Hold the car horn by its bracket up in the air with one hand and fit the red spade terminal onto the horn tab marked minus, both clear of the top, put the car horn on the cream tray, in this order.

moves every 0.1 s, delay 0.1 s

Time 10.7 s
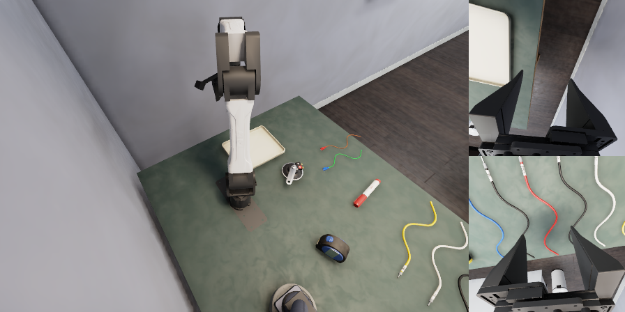C554 R663630249500600501445499584075 L491634411499600500444500583075

hold
R496500503501499499500
R490501508502499498497
R479501518504497496500
R467500530507496494497
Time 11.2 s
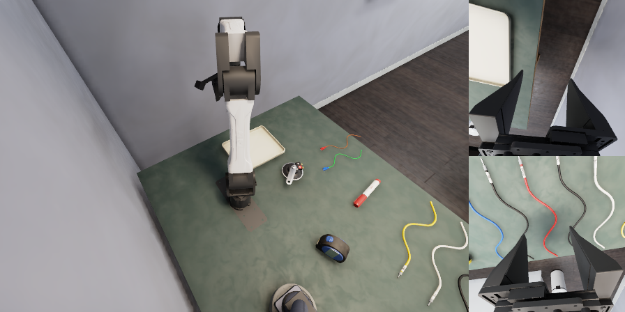C554 R659630251501600502442499582069 L491634411499600500444500583075

R458500541510495492500
R453500549512495490500 L500500500500500500494
R450500554513495489500
R448500557514496489495 L500500500500500500494
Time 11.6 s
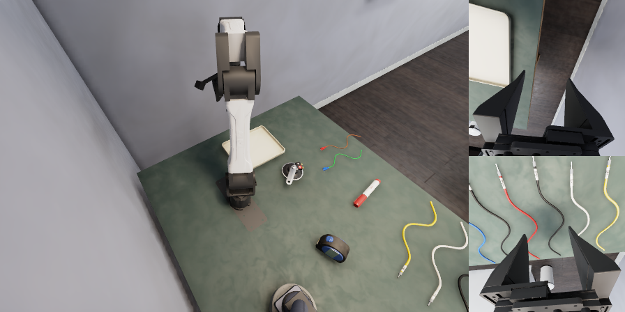C554 R644630262506599509435497576069 L491634411499600500444500583069

R449500557515497489500
R449498557515497488500 L500500500500500500495
R449498557515497488500
R449498558515497488495 L500500500500500500495
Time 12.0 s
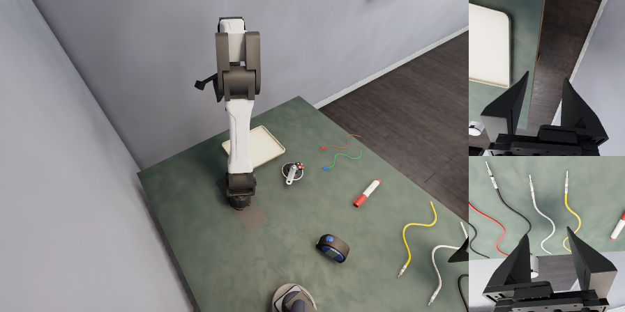C554 R624630279514596523427494568059 L491634411499600500444500583053

R449498558515498488500
R449498557515498488500 L500500500500500500494
R449498557516498489500
R449499556515498489495 L500500500500500500495
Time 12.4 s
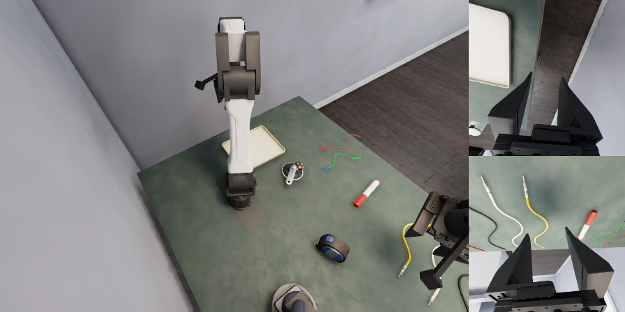C554 R605631294520591536421494561054 L491634411499600500444500583042

R449498557515498489500
R448497558516497489500 L500500500500500500494
R448496557516497489500
R447495556516497489495 L500500500500500500495
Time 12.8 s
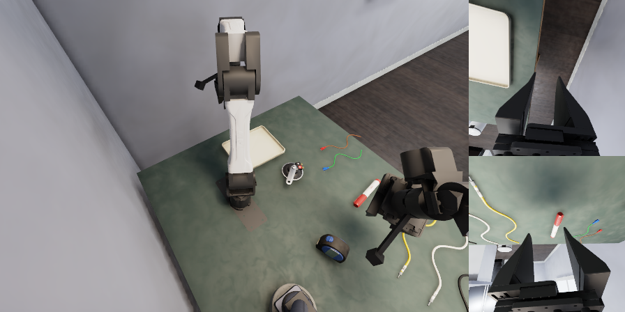C554 R590631307525585547416494554054 L491634411499600500444500583036

R447496556516497489500
R446499556515496489500
R447506554515496490500
R449512553514496490496
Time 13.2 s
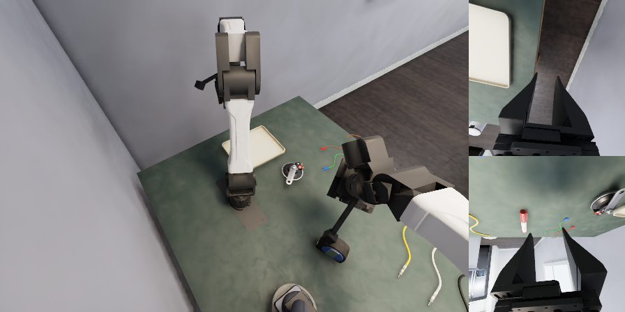C554 R569632324529575560411497546045 L491634411499600500444500583031

R451517551514496490500
R453519549514496491500
R460517544513496491500
R469512536511497493500
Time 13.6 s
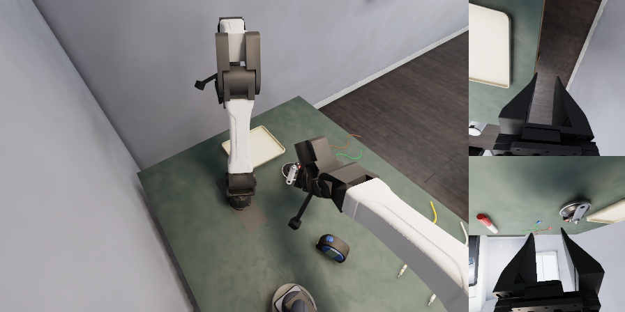C554 R556639335530567568409499542045 L491634411499600500444500583031

R480505526509498494500
R491500517
hold
R501498506
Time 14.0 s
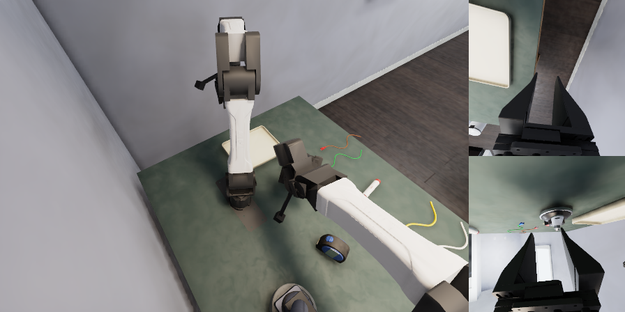C554 R550640341531561573408499540045 L491634411499600500444500583031

hold
R499500504502501499500
R497501506503501500500
R495503508504502501500
R495504508505502501500
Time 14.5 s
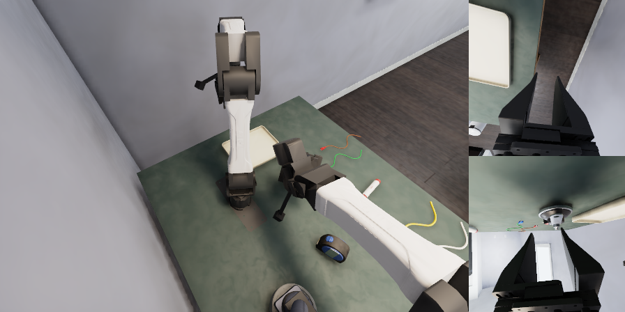C554 R550641342532560573408499540045 L491634411499600500444500583031

hold
hold
hold
R500500503
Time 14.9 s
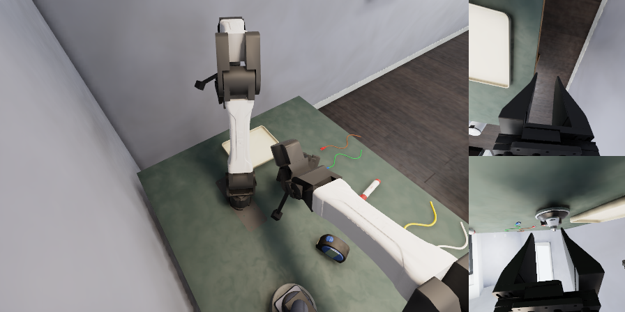C554 R549641343531559575408498540045 L491634411499600500444500583031

R500501502501501500519
R500501502502498501500
R500502503503492501500
R499502503504486502500
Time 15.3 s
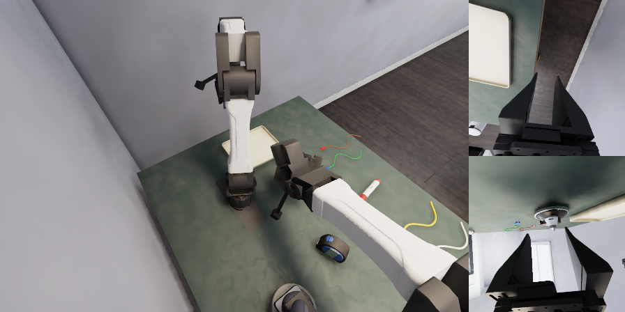C554 R549642343532558575409498540064 L491634411499600500444500583031

R496497506506481503500
R493495509507481504500
R491497511507484504500
R490501511506488503500
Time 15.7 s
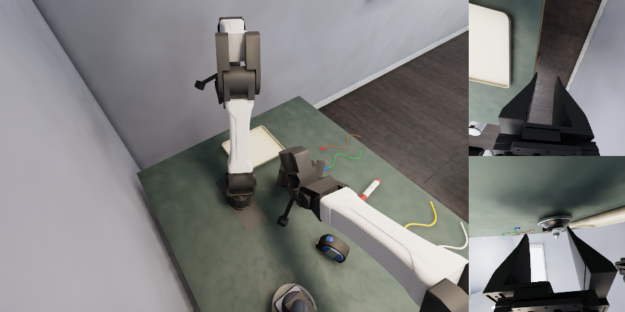C554 R551645342521558579404497529064 L491634411499600500444500583031

R492505509
R493507507504495502500
R495507505
R496506504
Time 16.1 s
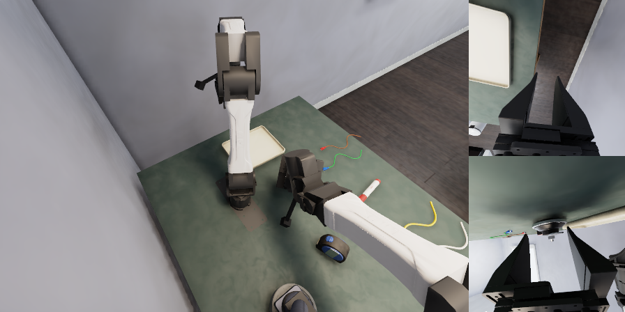C554 R549647343514556582403494521064 L491634411499600500444500583031

hold
R498502503
hold
R499502502501499500478
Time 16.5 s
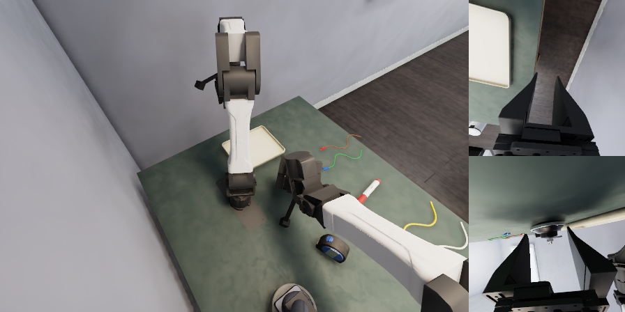C554 R549647344514555582403493521064 L491634411499600500444500583031

hold
hold
hold
R499502501500499500486
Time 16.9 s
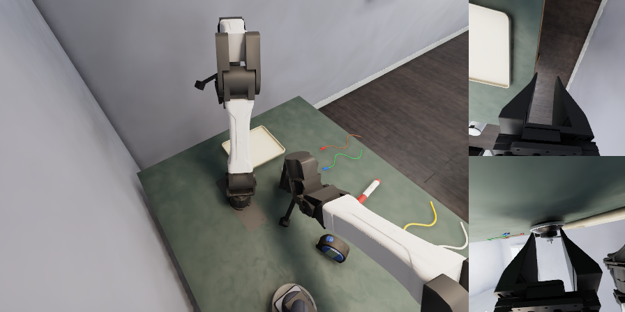C554 R549647344514554583403493521042 L491634411499600500444500583031

hold
R499502501500499500472
hold
hold
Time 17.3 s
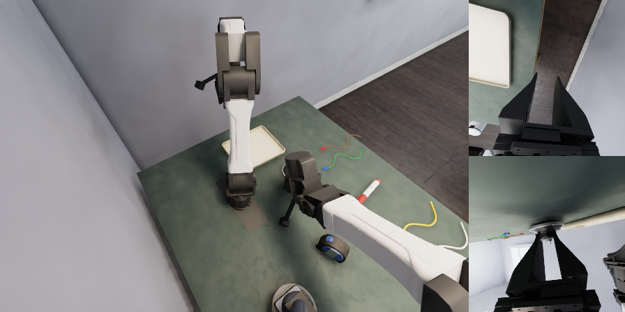C554 R549647344514554583403492521019 L491634411499600500444500583031

hold
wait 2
R499499500500498500500 L507500498
R498494500500497500500 L516501495
R498485500500496500500 L531502489500500500500
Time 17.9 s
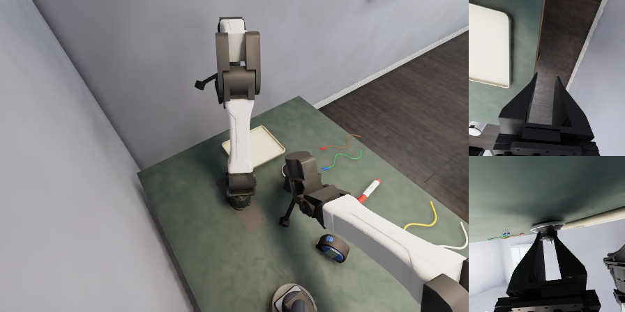C554 R549647344513554583402492521019 L492635411499600499445500583031

R498475501500494500500 L544503485
R498463501500493499500 L555505481501499500500
R499454502501492500500 L562506479
R502454497501490500500 L566506478502497500500
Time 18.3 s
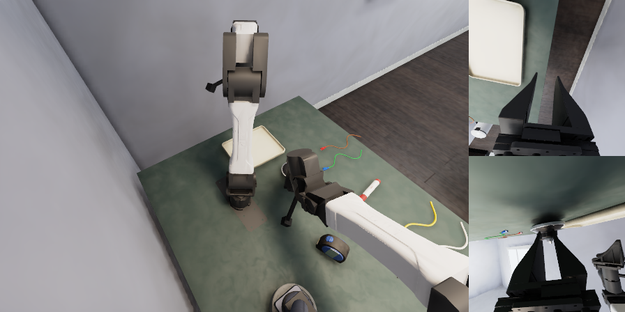C554 R549642344510555583402492517019 L505636406499600498448501585031

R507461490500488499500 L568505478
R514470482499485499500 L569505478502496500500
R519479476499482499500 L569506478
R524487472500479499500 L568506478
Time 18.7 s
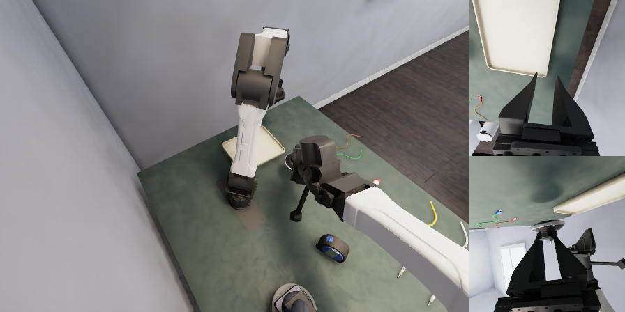C554 R553630340501555583401492507019 L529638398499600499450501587031

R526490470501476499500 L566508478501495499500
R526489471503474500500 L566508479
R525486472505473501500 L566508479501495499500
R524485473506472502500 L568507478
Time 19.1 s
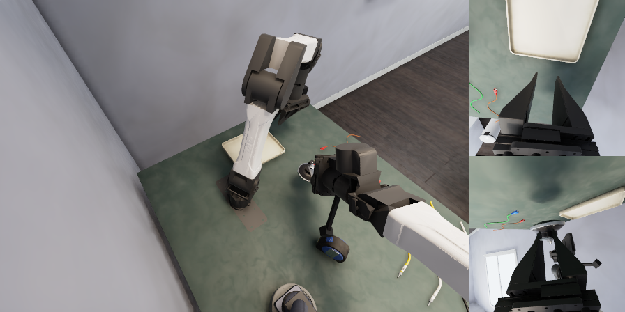C554 R563630330489559580401493492019 L546640392499600499451500587031

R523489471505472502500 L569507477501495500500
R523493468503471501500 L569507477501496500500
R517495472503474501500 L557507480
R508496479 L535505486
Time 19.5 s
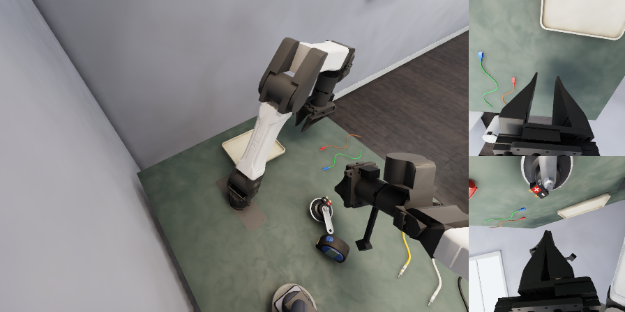C554 R574627323472556578404492472000 L568642386501600501452500588031

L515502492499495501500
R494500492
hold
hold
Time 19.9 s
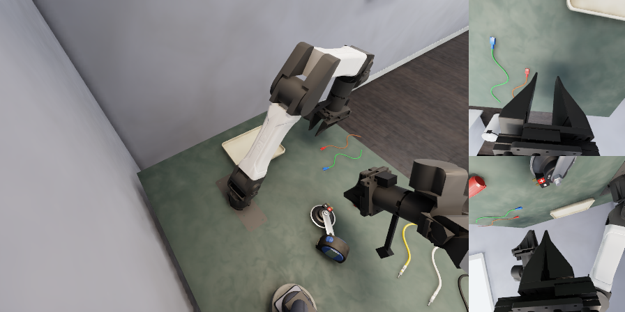C554 R575627319462554575409493460000 L574642383501600501449500586031

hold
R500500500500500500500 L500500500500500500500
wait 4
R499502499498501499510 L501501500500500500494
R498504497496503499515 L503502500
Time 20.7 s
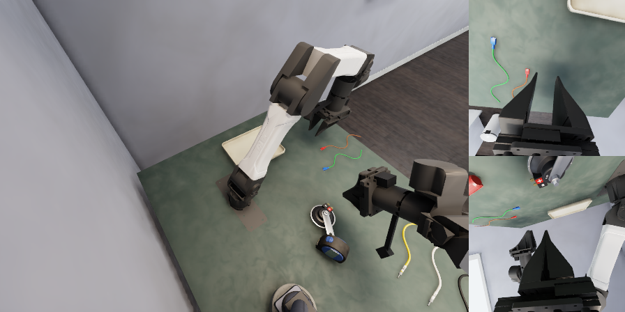C554 R575627319462554575409493459000 L574642383501600500449500586031

R497508495493506498500 L506504499
R497513491488510497513 L510506498
R496518488484514495500 L514509497500500500500
R497521485481517494506 L517511496500500500500
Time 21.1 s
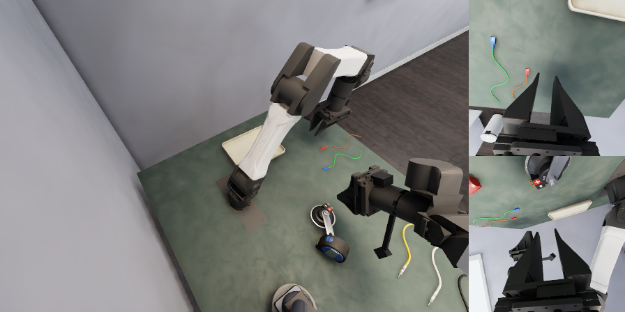C554 R573628318465557574408492462028 L576643383500600500450500587025

R497523483479518494500 L520512496
R499525481478520493500 L522513496
R499525480478520493500 L522512496500500500500
R500525479478520493500 L521512497
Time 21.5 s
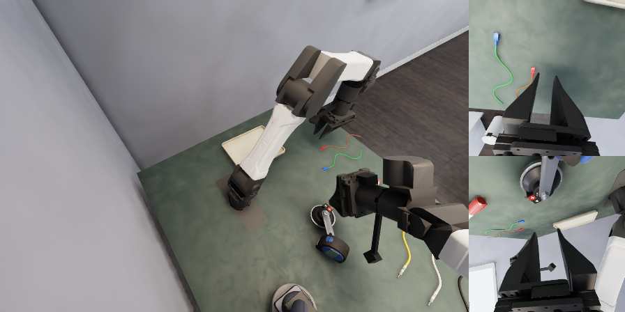C554 R569633315479572566403492477034 L582647381500600500451500587025

R500524479478520493500 L518510497
R500522479480519493500 L515509497
R501518480483516494500 L512508497
R503514482486513495500 L509506498
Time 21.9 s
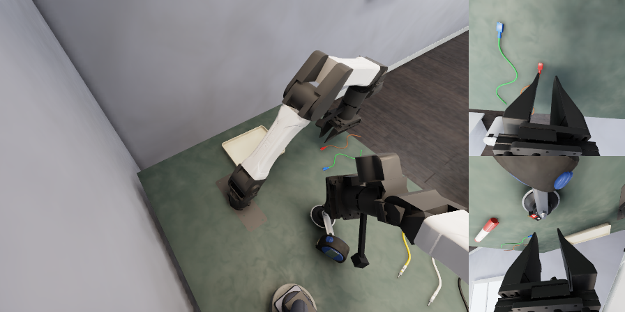C554 R567638312492583555400495493034 L587650380500600500452500588025

R504510486 L507504499
hold
hold
R502502496497503499500
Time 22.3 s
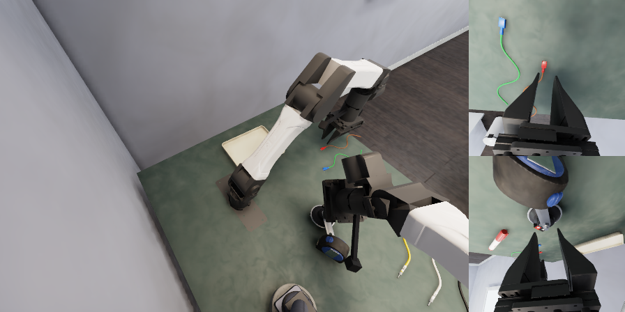C554 R567640309497587550400497499034 L588651380500600500452500587025

hold
hold
R501508496498502500500
R500515494497502500500
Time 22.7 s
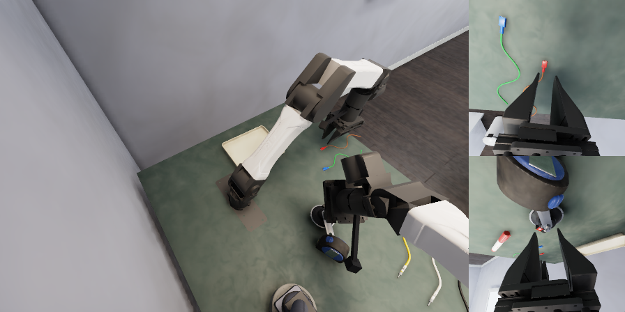C554 R567640309498587549400497500034 L588651380500600500451500587025

R500523494
R499526496499502500496
R499524500
R498519503502501501494
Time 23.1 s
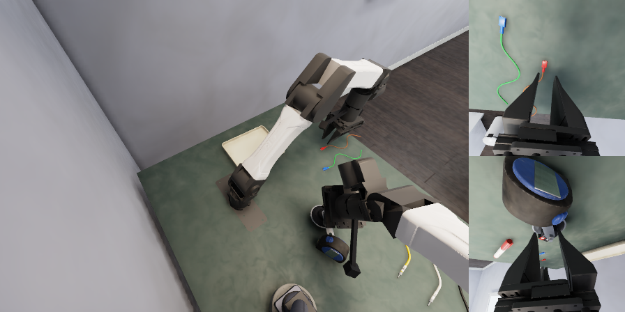C554 R568647306498589545400498501030 L588651380500600500451500587025

R499512506503498501500
R501505507503494500500
R503502506503487500500
R505501505502480499500
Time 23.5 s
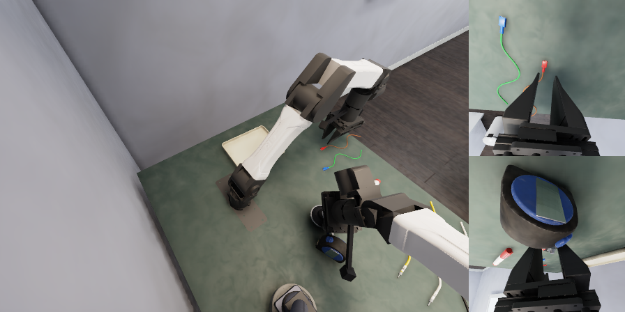C554 R568650306497589546400498499024 L588651380500600500451500587025

R507501503501474499500
R507500503501470499500
R507499502501468498500
R507499502502467498500
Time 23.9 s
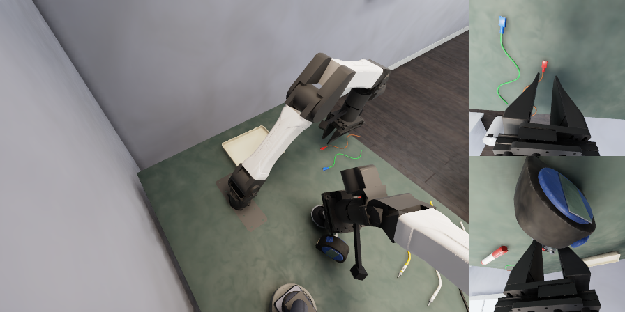C554 R571651307490589545402498481024 L588651380500600500451500587025

R508499502502467499500
R508500501502467499500
R508501502503466500500
R506501502504466501500 L501502500
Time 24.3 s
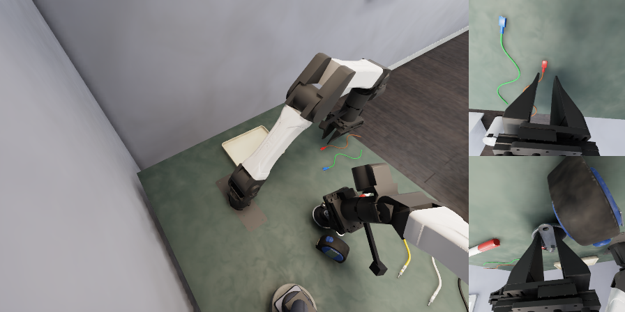C554 R574650308479588543411500455024 L588651380500600500451500587025

R505501503506467503500 L501503499
R504501503507468505500 L501505499
R503500503510471508500 L501508497500498500500
R502500503512475512516 L501510497
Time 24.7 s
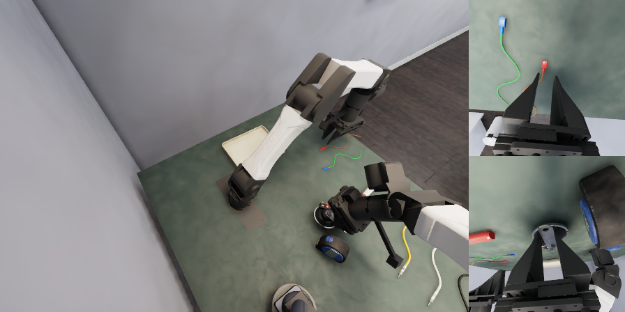C554 R577650309464585539428501431024 L588651379500600499451500587025

R500499501515481516500 L501511497501497500500
R498495502518487520500 L502510497501497499500
R495491504520493522500 L502509498
R494489506521496522500 L503507499
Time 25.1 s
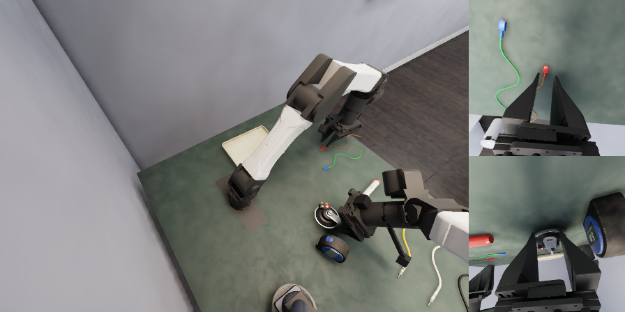C554 R580653307450576541436499423040 L588654378499600499450500587025

R493487509518497517500
hold
R493487511510498507500
L502499501501498499500
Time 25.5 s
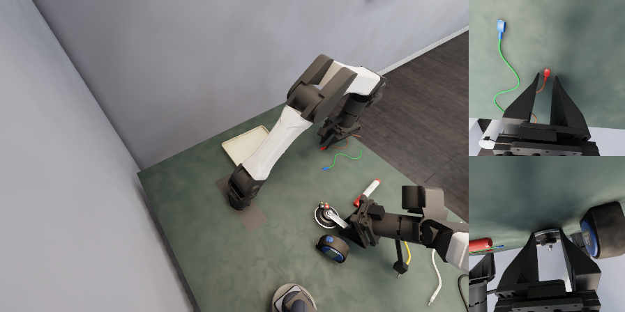C554 R579651307438561549438500422040 L588656378499600499449500586025

hold
hold
L501500500501499500495
L501501500501498499500
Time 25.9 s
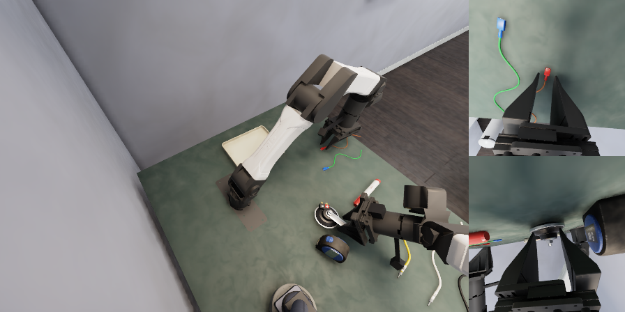C554 R578650308437560550438501422040 L588656378500600500449500586025

L501504501501497499500
L500506501
L502507502
L502507502
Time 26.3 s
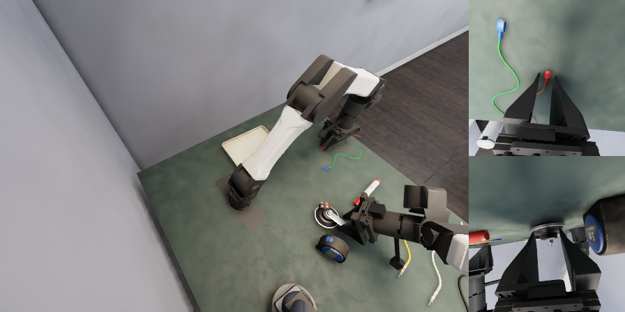C554 R578650308437560550438501422040 L588658378499600499447500585020

L502507502
L502508501
L502509501
R500500500500500500500 L500500500500500500500
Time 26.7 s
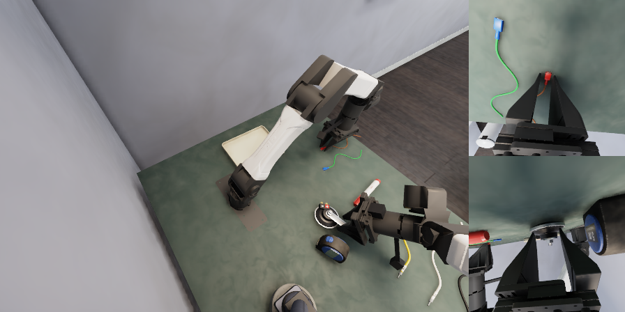C554 R578650308437560550438501422040 L588659378500600500447500585020

L500499501500499500500
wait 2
L501500500
hold
R500500500500501500493
R500500499502506501500 L501501500
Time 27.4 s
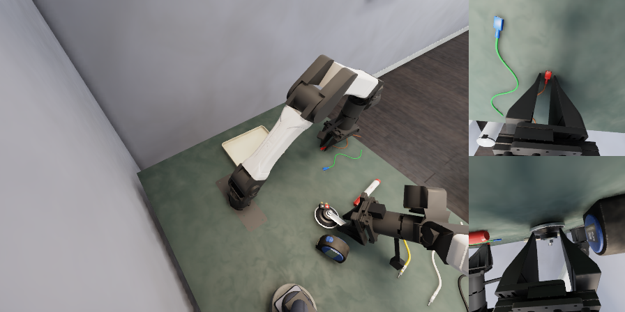C554 R578651308437560550438501422040 L588659378500600500447500585020

R501499498504512502491
R502497499505514503500
L500502500
hold
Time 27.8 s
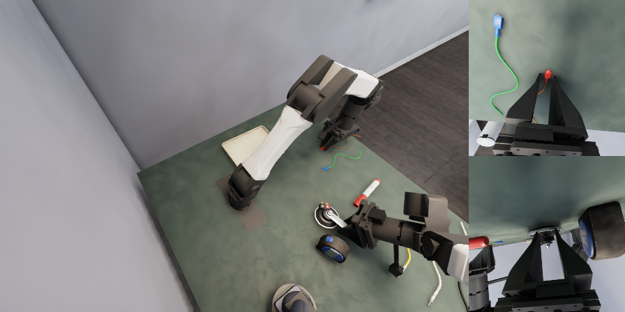C554 R578652305441558556432500427027 L588659378500600500447500585020

hold
hold
R501497504502502500473 L500501500500499500493
R501498503
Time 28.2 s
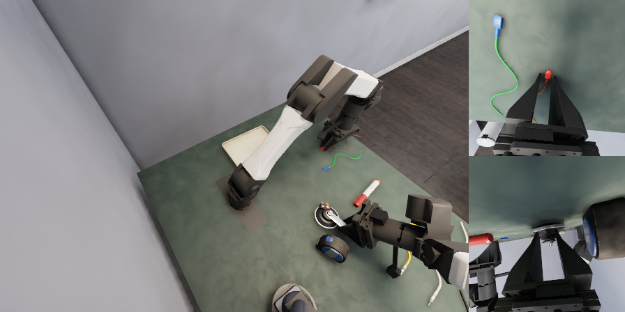C554 R578651307442556559429501429023 L588659378500600500447500585013

hold
hold
L500501500500499500487
hold
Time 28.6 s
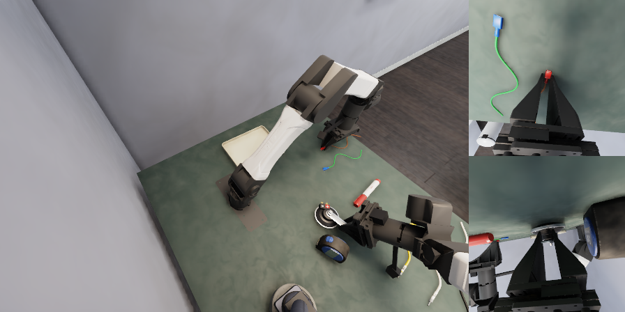C554 R578651307442556559429501429019 L588659378500600500447500585008

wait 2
R501497502 L500495499500498500500
R502495503 L500487499500496500500
R502491503 L500474498500494500500
R502488502 L498463494500490500500
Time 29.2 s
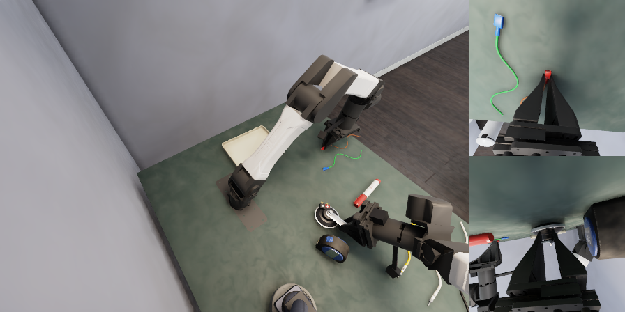C554 R579650307443556559429502430019 L589655379502600501445500584008

R501483502501501500500 L494458482500486501500
R500480502501502500500 L488460467499482502500
R501477502 L483467451498477503500
R502474502500503500500 L480474439498473503500
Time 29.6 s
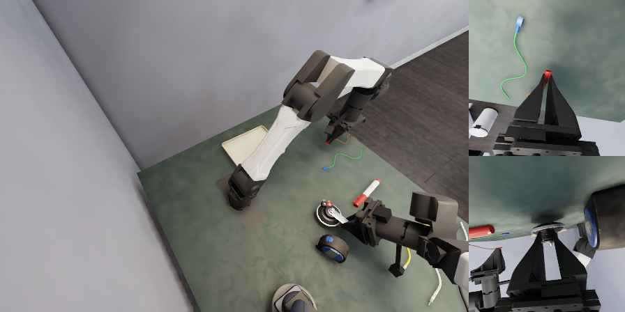C554 R579646307443556561428503430019 L588645372502600501437500577008

R503471502500504501500 L479479432498470502500
R503471502500504501500 L481482430499467502500
R504473501499505501500 L483483431500466501500
R504475501499505501500 L486483433500466500500
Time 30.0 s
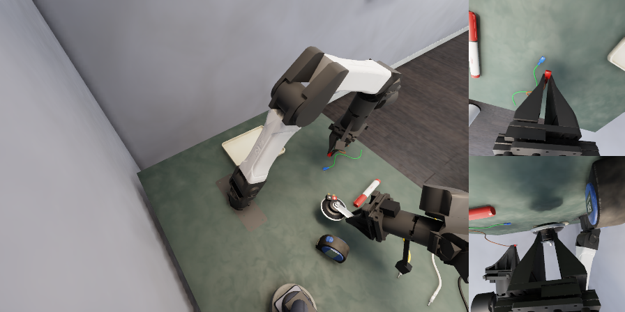C554 R580637309446555563426503433019 L581638349500600500418500558008

R504479500499505501500 L489486440500468500500
R504482500499504501500 L493489449500470501500
R503486500499504501500 L497494463500475501500
R502489501 L500497476500480501500
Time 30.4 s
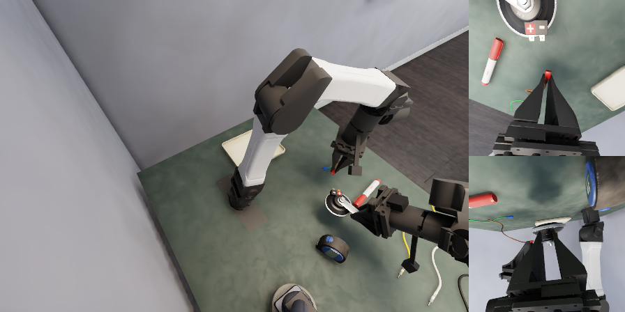C554 R581633309448556564424503436019 L579635334500600500408500540008

hold
L501499494
hold
hold
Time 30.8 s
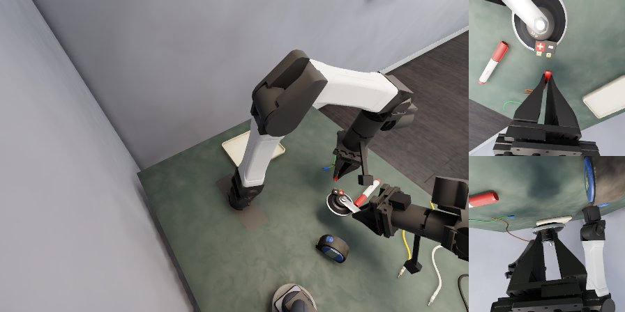C554 R582632308449557564423502437019 L579634331500600500405500530008

R500488502502501499500 L499494500500498498500
R500481502502501498500 L499487499500498496500
R500471502502501496500 L499478498500497493500
R499465502502500494500 L500471496500496491500
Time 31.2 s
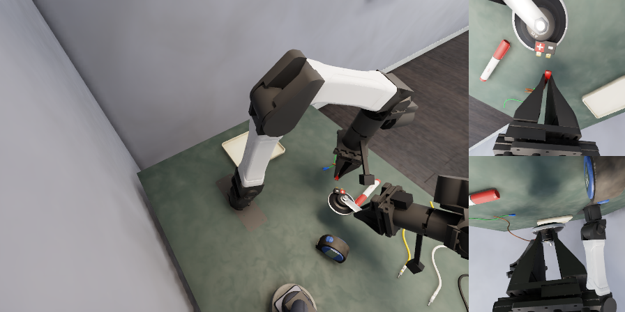C554 R582629309450557565422504437019 L579632331504600500404503529008

R499463500501500493500 L500467496499496489500
R500465498500500492500 L500466495499496489500
R501472496500500492500 L499472495498497491500
R502480495499500493500 L499478495498497494500
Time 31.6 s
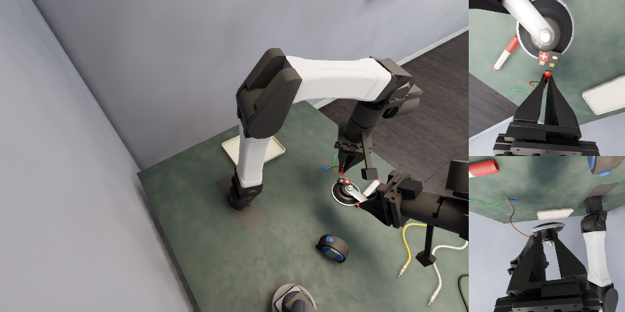C554 R581617310453558566423510437019 L580622331515599502405514526008

R502489495
L499492496498498498500
hold
hold
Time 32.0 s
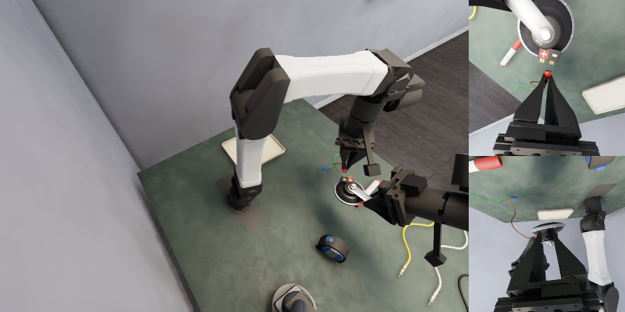C554 R581616308456562565423511437019 L579619330518598501405518525008

hold
hold
R500494503
hold
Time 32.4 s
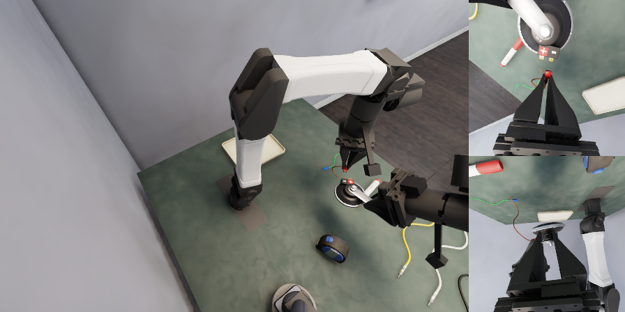C554 R581616308456562565423510437019 L579619330519598501405518525008

hold
hold
hold
hold
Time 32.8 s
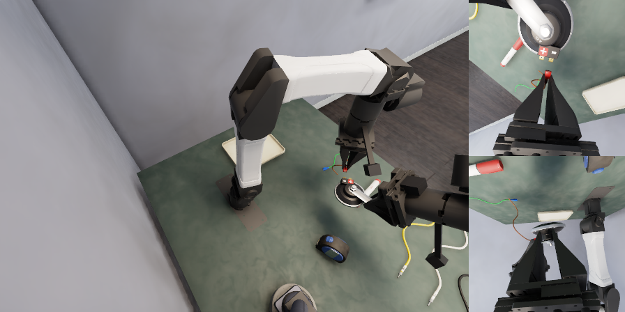C554 R581616308456562565423510437019 L579619330519598501405518525008

hold
hold
hold
hold
